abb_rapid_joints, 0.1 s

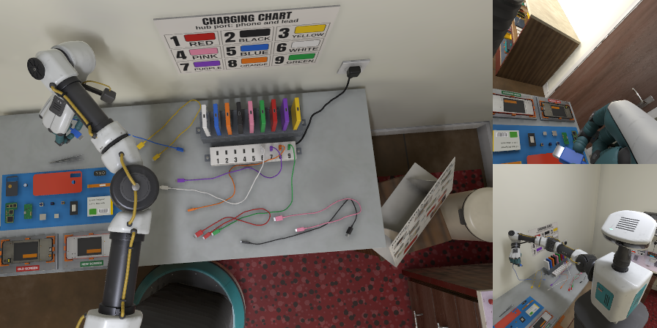R joints 20 85 53 124 -110 -94, 294 -615 1155, 10 16 -98, 33 93 18, 5, tips 17 33 106, 18 60 109, 6 45 63, -10 43 56, -22 42 51. Torso joints 430. Base. Camera -200 -484 2091, 5 -16 -99, -97 -23 -1
MoveAbsJ [20.3,85.3,53.3,123.6,-110.4,-93.6], vmax, fine, tool0;
g_MoveTo 4.5;
Set_thumb [17.4,32.8,106.4];
Set_index [18.1,59.6,108.7];
Set_middle [6.5,45.0,63.0];
Set_ring [-9.7,43.0,56.2];
Set_little [-22.0,41.9,51.4];
Set_torso [430.4];
Set_base [0.0,0.0,0.0];

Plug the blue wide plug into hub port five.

MoveAbsJ [30.5,85.4,53.3,125.3,-109.4,-83.1], vmax, fine, tool0;
g_MoveTo 0.0;
Set_thumb [17.7,37.7,104.4];
Set_index [19.2,53.6,105.7];
Set_ring [-9.8,43.2,56.0];
Set_little [-21.5,41.5,51.2];
